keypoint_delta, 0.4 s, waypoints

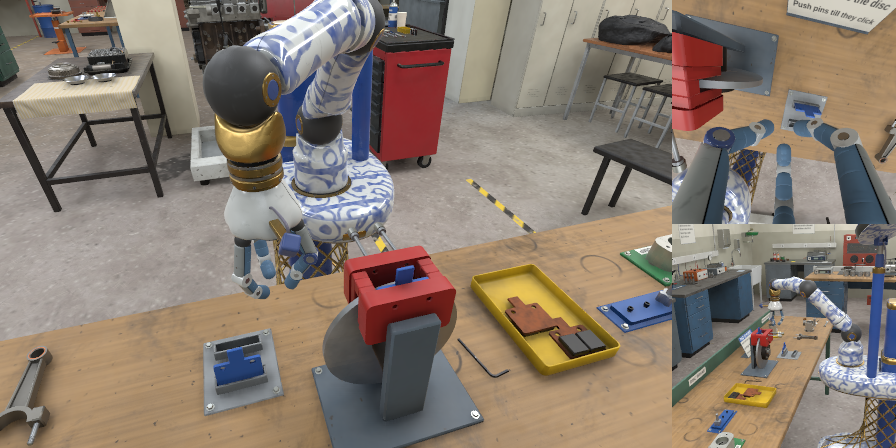R -87 355 390, 2 100 -1, -100 2 5, 26, tips 0 -22 146, 18 11 146, -18 10 146. Base. Camera 608, -1 56 83, 100 1 0

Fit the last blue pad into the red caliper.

R455569510495499462511501525t500500500i500500500m500500500
